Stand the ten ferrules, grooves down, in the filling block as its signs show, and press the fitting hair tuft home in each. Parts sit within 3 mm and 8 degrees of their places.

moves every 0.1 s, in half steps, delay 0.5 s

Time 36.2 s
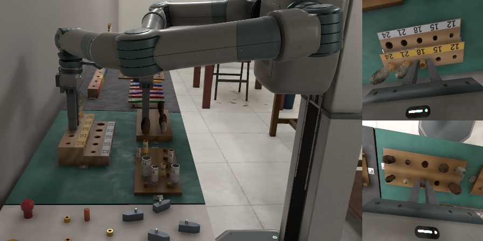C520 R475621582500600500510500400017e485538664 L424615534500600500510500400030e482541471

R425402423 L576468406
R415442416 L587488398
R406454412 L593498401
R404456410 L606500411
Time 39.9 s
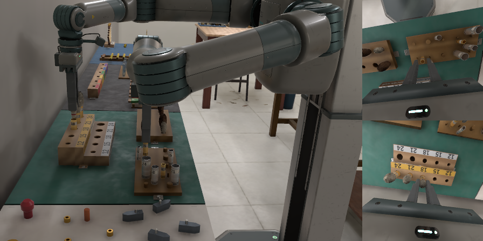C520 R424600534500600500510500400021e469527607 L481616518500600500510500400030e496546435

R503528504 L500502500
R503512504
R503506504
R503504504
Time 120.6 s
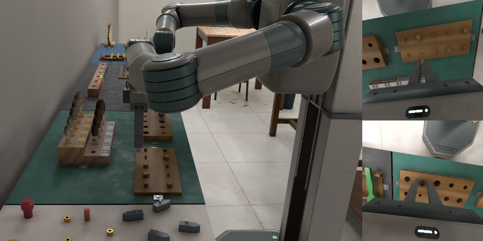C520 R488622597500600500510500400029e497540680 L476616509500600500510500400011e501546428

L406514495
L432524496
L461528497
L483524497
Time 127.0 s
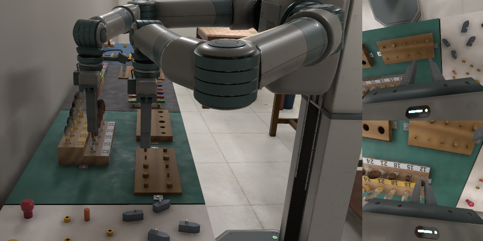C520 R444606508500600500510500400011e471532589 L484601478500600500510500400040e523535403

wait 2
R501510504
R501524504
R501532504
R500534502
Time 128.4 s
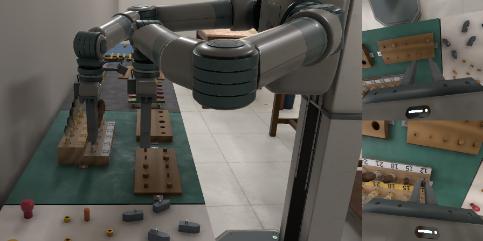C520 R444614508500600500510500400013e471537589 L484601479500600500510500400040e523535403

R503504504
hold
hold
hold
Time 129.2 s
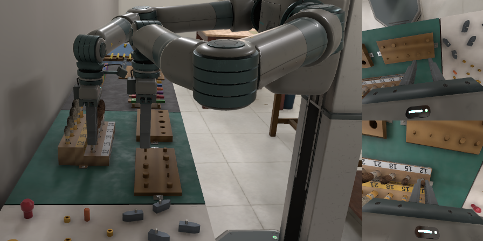C520 R444615508500600500510500400013e471538588 L484601479500600500510500400040e523535403

hold
R502492502
R502488502
R502480502
R500468502
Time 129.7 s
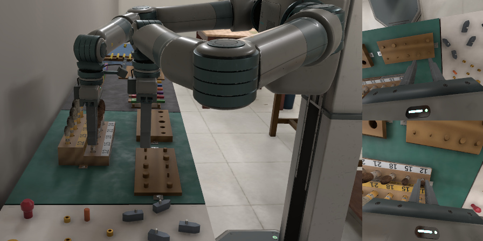C520 R444616508500600500510500400024e471538589 L484601479500600500510500400040e523535403

R503454506
R510438521
R520428541
R532428571
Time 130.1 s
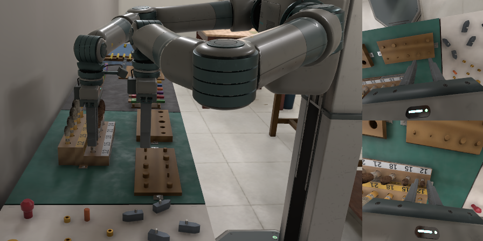C520 R444615508500600500510500400028e471538589 L484601479500600500510500400040e523535403

R541438598
R548452617
R554464626
R557474630
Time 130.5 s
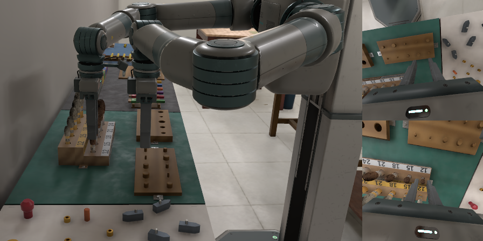C520 R445608510500600500510500400028e470532592 L484601478500600500510500400040e523535403

R557478630
R555484632
R555486632e525490625
R555490632e534490626
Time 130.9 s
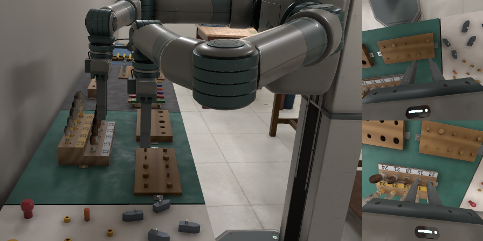C520 R451598525499600499510499400028e469527611 L484601479500600500510500400040e523535403

R557492632
R557496632
R556498628
R550502617
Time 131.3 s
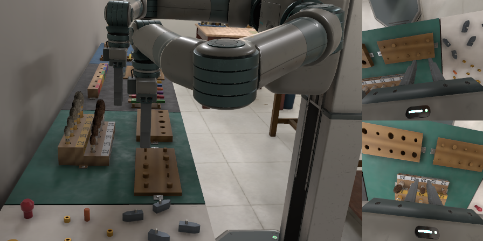C520 R458595543499600499510499400028e470526628 L484601479500600500510500400040e523535403

R543510600
R531518569
R520522541
R510518519502500500500
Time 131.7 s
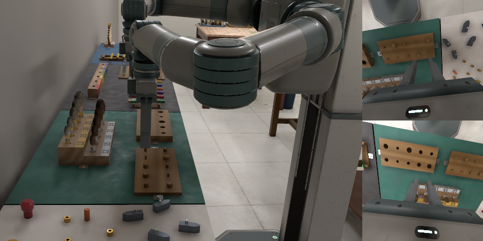C520 R468593567499600499510499400028e479524654 L484601479500600500510500400040e523535403

hold
hold
hold
hold
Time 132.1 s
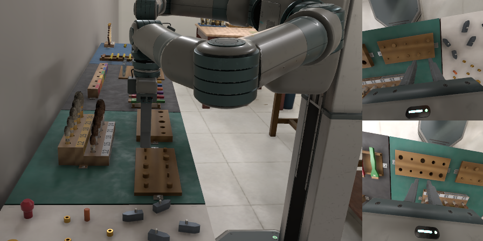C520 R474595581499600499510499400028e485526666 L484601479500600500510500400040e523535403

hold
hold
R502498498
hold
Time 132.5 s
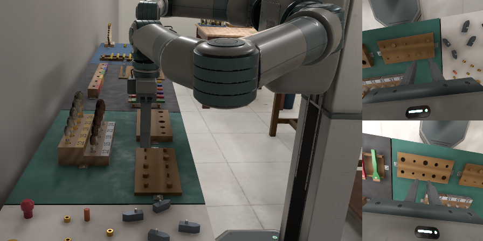C520 R475597583500600500510500400028e486527667 L484601479500600500510500400040e523535403

hold
hold
hold
hold
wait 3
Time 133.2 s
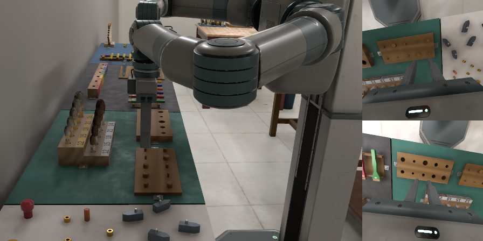C520 R475597583500600500510500400028e486527667 L484601479500600500510500400040e523535403

hold
hold
hold
hold
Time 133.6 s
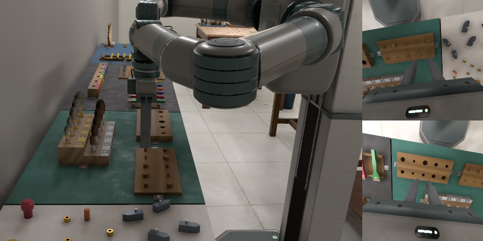C520 R475597583500600500510500400028e486527667 L484601479500600500510500400040e523535403

hold
hold
hold
hold
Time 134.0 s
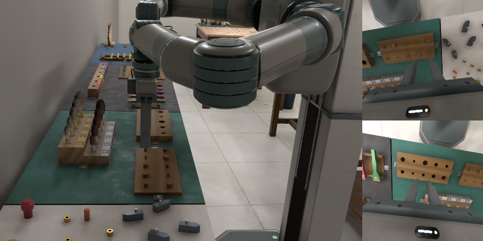C520 R475597583500600500510500400028e486527667 L484601479500600500510500400040e523535403

done
